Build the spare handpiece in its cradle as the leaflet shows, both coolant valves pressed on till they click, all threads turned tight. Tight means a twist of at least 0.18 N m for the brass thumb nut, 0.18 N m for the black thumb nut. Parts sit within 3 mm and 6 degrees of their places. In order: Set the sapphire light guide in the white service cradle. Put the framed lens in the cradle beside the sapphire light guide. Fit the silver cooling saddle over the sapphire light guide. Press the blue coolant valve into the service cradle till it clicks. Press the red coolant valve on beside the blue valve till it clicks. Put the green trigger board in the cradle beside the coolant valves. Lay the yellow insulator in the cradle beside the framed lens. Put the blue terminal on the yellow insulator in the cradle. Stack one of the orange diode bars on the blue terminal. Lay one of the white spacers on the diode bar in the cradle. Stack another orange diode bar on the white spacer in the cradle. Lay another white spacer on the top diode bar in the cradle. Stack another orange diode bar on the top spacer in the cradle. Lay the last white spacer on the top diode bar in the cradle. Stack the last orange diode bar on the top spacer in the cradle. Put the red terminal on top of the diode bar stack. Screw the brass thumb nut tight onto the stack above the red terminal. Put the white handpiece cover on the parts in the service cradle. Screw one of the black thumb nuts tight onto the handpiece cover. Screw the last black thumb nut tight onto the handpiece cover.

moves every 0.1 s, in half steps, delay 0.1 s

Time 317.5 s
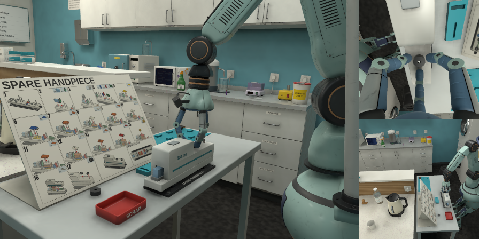C512 R514559444496600495466504594034t500475647i522512646m479513647e574432433

R498474499500496500500i501501500
R490456493500486500500i501501500
R481446486502474501500t500499500
R467454478503458503500
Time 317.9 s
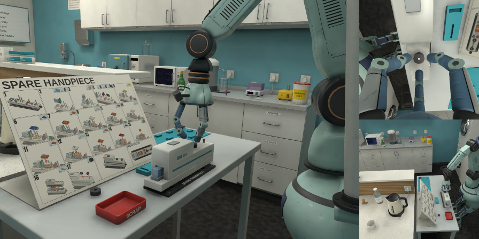C512 R513553443496600495462504592036t500474647i523513646m477513647e577431432

R456472471503444503500
R451488467503438503500
R449496466503436503500
R449500466503434503500
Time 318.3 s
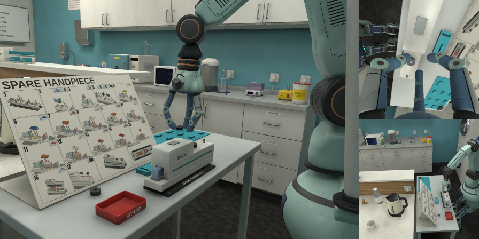C512 R504546438496600496429500571037t500473647i523513646m477513647e576432431

R449500466503432503500
R450500465503434503500
R448502464503434503500
R447502466503434503500
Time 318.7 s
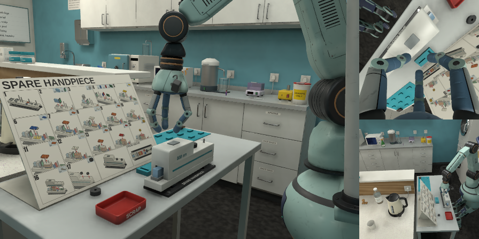C512 R493546430496600497404497527037t500473647i523513646m477513647e567434430

R447500466503432503500
R449500466503434503500
R449500466503434503500
R450500465503432503500
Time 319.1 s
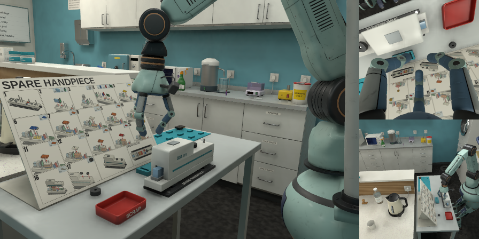C512 R482546423496600497403496478037t500473647i523513646m477513647e558438428

R449500466503434503500
R449500466503432503500
R449500466503432503500
R450500465503432503500
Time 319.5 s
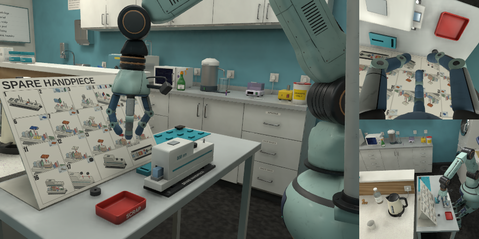C512 R471546416496600498426495433037t500473647i523513646m477513647e550443424

R449504466505434504500
R453518468506438502500
R456536471504444501500
R467562478501458502500
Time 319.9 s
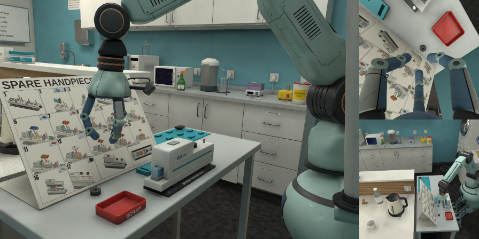C512 R461547409495600499463497407037t500473647i523513646m477513647e541449421

R477584485501470502500
R490588493502484501500
R497582497
R500560500499500502500
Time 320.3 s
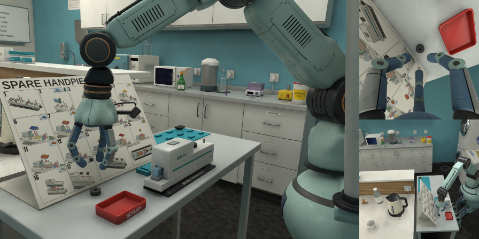C512 R454564405496600499491499400037t500473647i523513646m477513647e531458418

R499538502
R502516501
R500504500
R500500500
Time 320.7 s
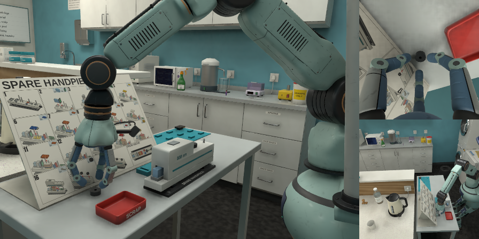C512 R454573405495600499492498400037t500473647i523513646m477513647e528462418

hold
R500502500
R501510498
R501520496501500498500
R501526498
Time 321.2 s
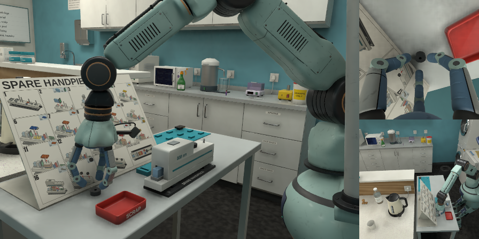C512 R454574405495600499491498400037t500473647i523513646m477513647e528462417

R501526498
R500516500
hold
hold
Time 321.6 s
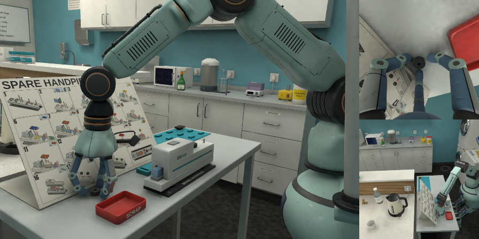C512 R454579404496600499491499400037t500473647i523513646m477513647e526465417

Rt500506500i495497500m505497500
Rt500511500i491495500
Rt500505500
Rt500505500i496498500m505497500
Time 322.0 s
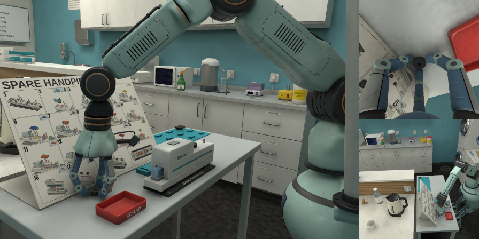C512 R454579404496600499491499400026t500480647i518510647m481511647e526465417

Rt500501500i500500499m505497500
Rt500505498i497498498m504498498
Rt500508497i492495496m507496496
Rt500506498i494496498m504497497
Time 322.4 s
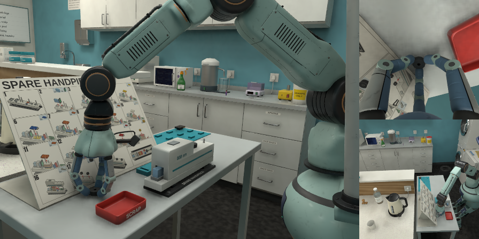C512 R454579404496600499491499400022t500482647i516510646m483510647e526465417

Rt500506497i493496497m505496497
Rt500507497i493495497m506495497
Ri492494496m507495496
Rm507494496
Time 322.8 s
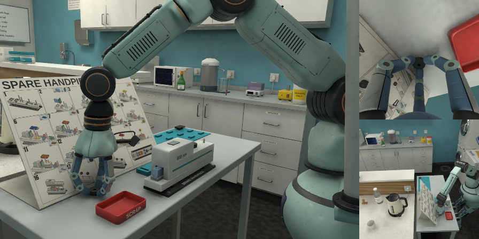C512 R454579404496600499491499400020t500483646i515509646m484510646e526465417

Rt500507497
R500498500m507494496
R500488500t500508496
R500474500i491494495m508494496
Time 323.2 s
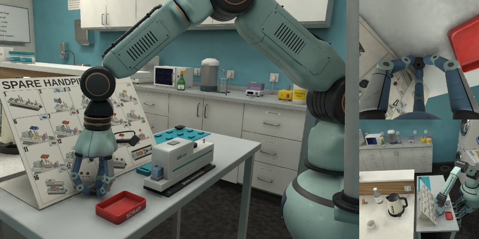C512 R454579404496600499491499400020t500482647i515509646m484510646e526465417

R500452500i491493495
R502430501500498500500t500509496
R505412504
R512404510500496500500
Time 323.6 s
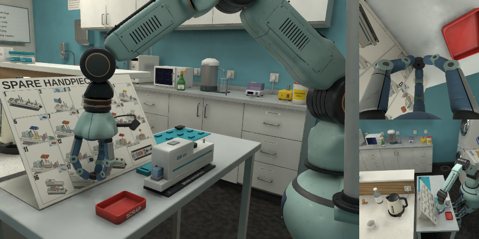C512 R454569404495600499492499400020t500482646i515509646m484509646e530460418

R529414523501490498500i491493495m509494495
R548428537501482498500t500510496i490492495m510493495
R565454550501474498500
R574480559501470498500
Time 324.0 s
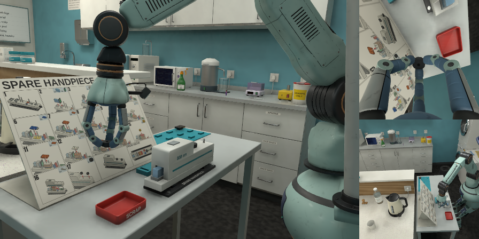C512 R460551409496600499500499400020t500482646i515509646m484509646e540450421

R579494565501470498500m509493495
R581500565501470498500
R581502563502468499500
R580502563502468499500
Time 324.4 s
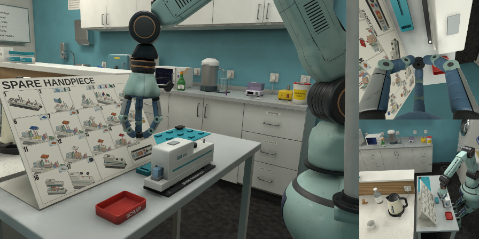C512 R480548424496600498525499403020t500482647i515508646m484509646e554440427

R580502563501470498500
R581502565501470498500
R579502565502470499500
R581504563502468499500
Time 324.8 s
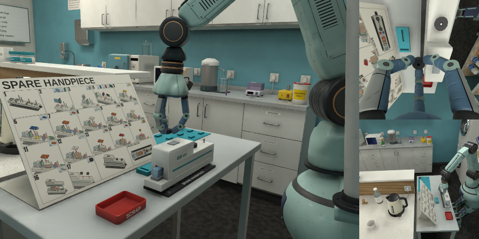C512 R498549438497600497547499412020t500482647i515508646m484509646e567435431

R580504563501468498500
R580502563501470498500
R571504556502472501500
R563508548502476501500
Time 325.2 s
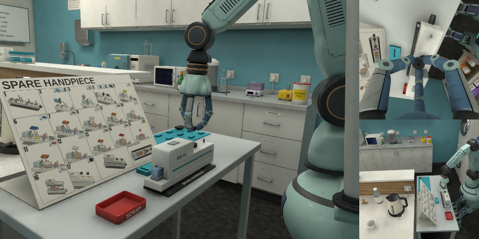C512 R515549451497600497566499425020t500482647i515508646m484509646e578431432

R542510533501482498500
R524510519501490498500
R508506509
R501502502t500511495i491491495m508493496
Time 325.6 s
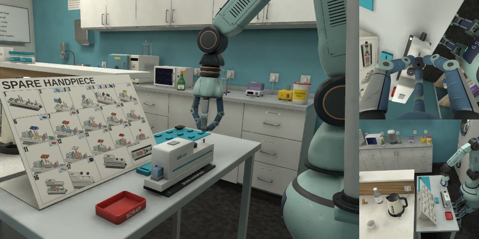C512 R523551457497600497574500433020t500482647i515508646m484509646e583430432

R500500500
hold
hold
R500502500
R500506500502500499500
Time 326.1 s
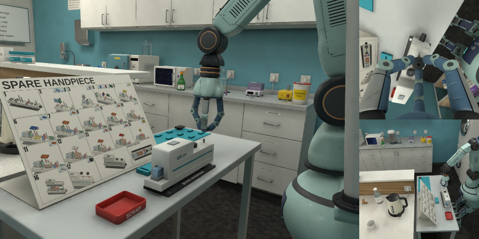C512 R523551458498600497574500433020t500482647i515508646m484509646e582430432

R501510498
R499510498
R498510499502500501500
R500510500
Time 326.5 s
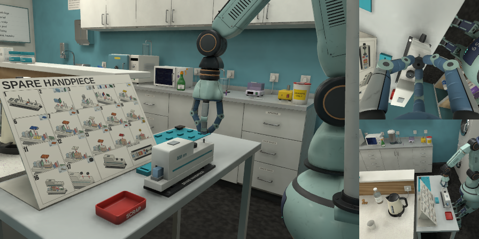C512 R523553457498600498574500433020t500482647i515508646m484509646e581430433

R501510498502500501500
R501510498
R500510500502498501500
R500510500
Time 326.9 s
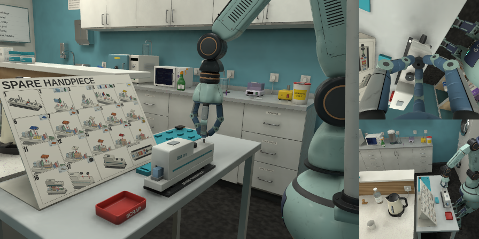C512 R523556457498600499574501433020t500482647i515508646m484509646e580431433

R500508500
R500504500
R500504500
R500506500
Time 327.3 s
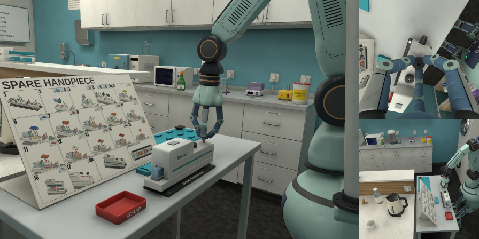C512 R523557457498600500574501433020t500482647i515508646m484509646e579431433

R500506500
R500506500
R500508500
R500508500
